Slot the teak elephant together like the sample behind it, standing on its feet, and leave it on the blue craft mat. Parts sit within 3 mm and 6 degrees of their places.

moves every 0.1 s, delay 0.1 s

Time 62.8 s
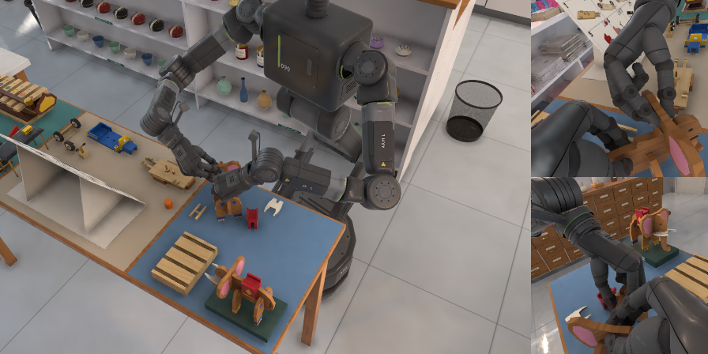C548 R462755485571569515519502402004t517537625i525556626m506556625r490543556l478542551e424736578 L469764472489592536598503522004t515463624i524444625m507444626r490457556l478458551e574740449

R502500501i499501500
R502499501t500498500i500502500m500502500
R501492500t499498500i500502500m500502500
R501484500t500497500i500503500m500503500
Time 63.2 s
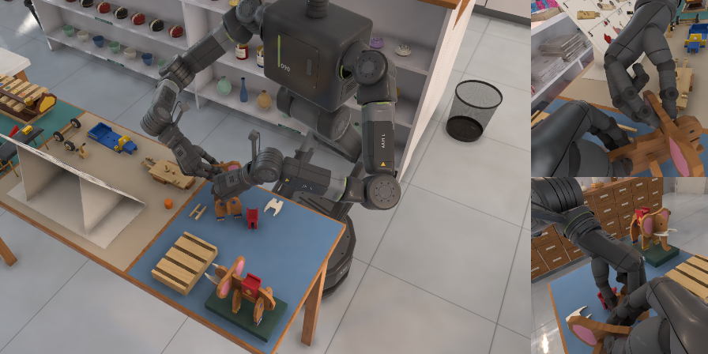C548 R462755485571569516519503402008t517534625i524558627m506558625r490543556l478542551e424736578 L469764472489592536598503522004t515463624i524444625m507444626r490457556l478458551e574740449

R501478501t499492500i499509499m500508500r500500503l500499501
R502479503t499494500i500508499m500506500r500497506l501497503
R506486509499499501500i500505499r500499504l501498506
R509495514497499502500t499499500r500498506l501499504 Lt501484495m499509496
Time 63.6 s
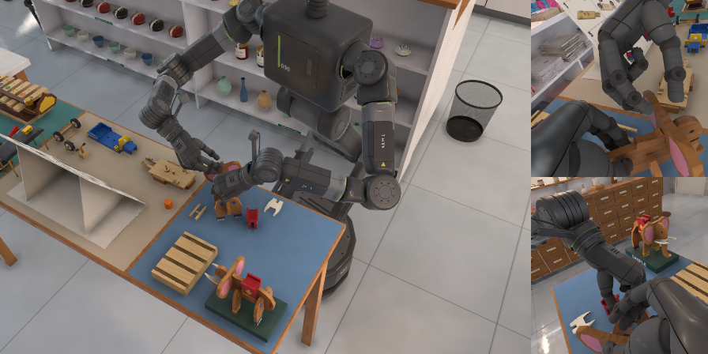C548 R463747486570569515519502402022t516528625i524566626m506565625r490541561l478540554e422734578 L469764472489592537598503522004t515463624i524444625m507444626r490457556l478458551e574740449

R509502514r500499505l500500502
R506504510498499501500r500498503l500500502
R504506505r500500502
R502508502 L501500500
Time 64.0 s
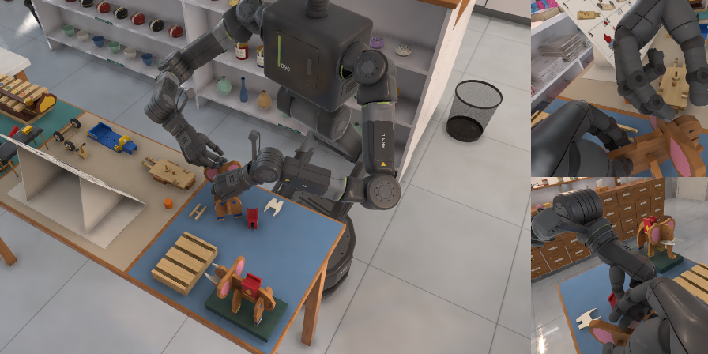C548 R465749490569571514520499402022t515528625i524566625m506565625r490540565l478540557e423735582 L469764472489592536598503522004t515463625i524444625m506444626r490457556l478458551e574740449

R501509501l500500502
R501510500
R501509500
R501508501
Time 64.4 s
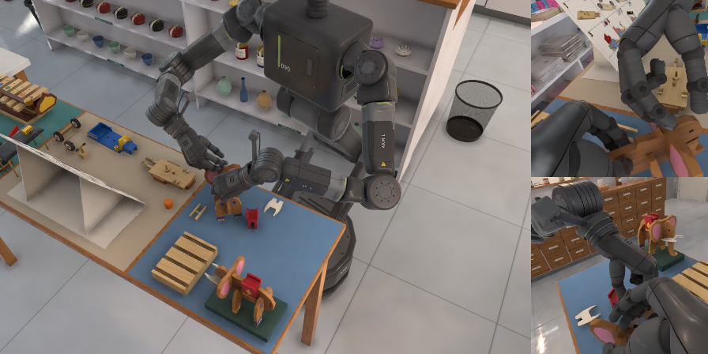C548 R465752490569571514521499402022t515528625i524566625m507564624r490540566l478540559e423736583 L469764472489592537598503522004t515463625i524444625m506444626r490457556l478458551e574740449

R500507501l501499501
Rm499502502
hold
Rm499503503
Rm499504503
R501500501 Lt500492498i499504499m500505498
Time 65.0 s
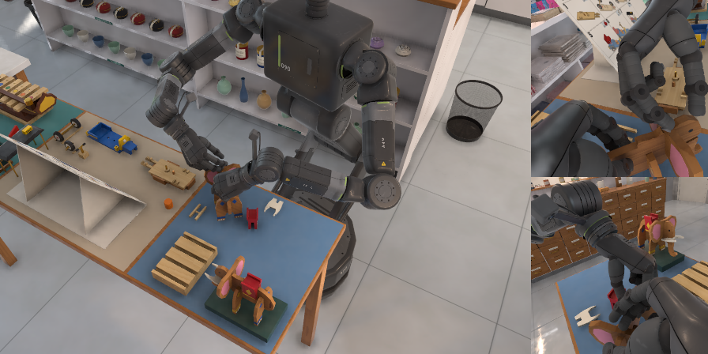C548 R465752490569571513520498402021t515528625i524566625m507563624r490540566l479539560e424736583 L469764472489592536598503522004t515463625i524444625m506444626r490457556l478458551e574740449

R501491501m498505503 L500501499t501500500i500500501m500501500
R495482501501503500500 Lt500501500i500499500m500499500
R485477502501508500500 Lt500501500i500498500m500498500
R472482506501515500500m501498499 L501495498501500500500t500501499i500497499m500498499
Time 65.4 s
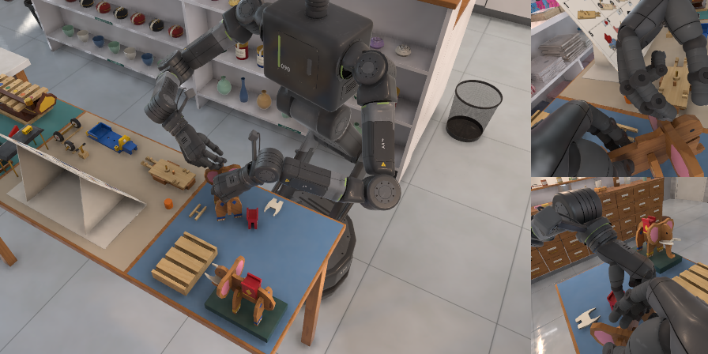C548 R463747491570571511516500401024t515528625i524566625m505568627r490540566l479539560e422734584 L469764472489592537598503522008t516465625i524443626m507442626r490457556l478458551e574740449

R460488508500521500500 L501485494504501500500t500502500i500497500m500497500
R453493510500525500500 L502475490505501500500t500504500i500496500m500496500
R451494510500526500500m500499499 L503469489504502499500t500508500i500491500m500491500r500500503l500501501
R452494509500526500500e497485536 L511471488500504499500t499513500i500487500m500487500r500502506l501502505
